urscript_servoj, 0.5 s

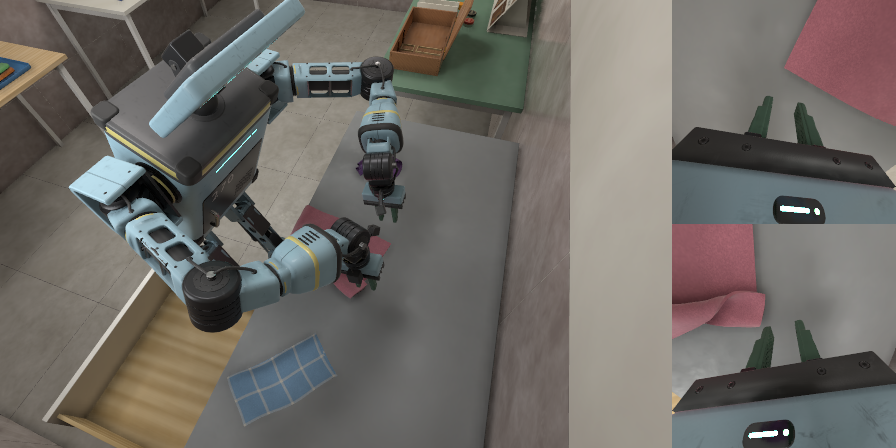R joints 121 20 -110 92 85 -68 -24, 551 -71 917, 22 2 -98, 97 14 22, 31. L joints 112 36 -98 106 75 -80 -10, 516 158 914, 20 4 -98, -97 -14 -20, 32. Torso joints 437. Base. Camera 705 -457 1792, -30 49 -82, 88 47 -4
servoj([2.1167, 0.3548, -1.9144, 1.6107, 1.4815, -1.1822, -0.4248]) # right
rq_move(183) # right
servoj([1.9574, 0.6333, -1.7086, 1.8439, 1.3096, -1.3974, -0.1824]) # left
rq_move(182) # left
set_torso([0.437])
set_base([0.000, 0.000, 0.0000])

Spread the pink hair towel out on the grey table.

servoj([2.0652, 0.2967, -1.8959, 1.5850, 1.5623, -1.2416, -0.2951]) # right
rq_move(157) # right
servoj([1.9125, 0.5396, -1.6976, 1.7085, 1.4173, -1.4005, -0.3651]) # left
rq_move(155) # left
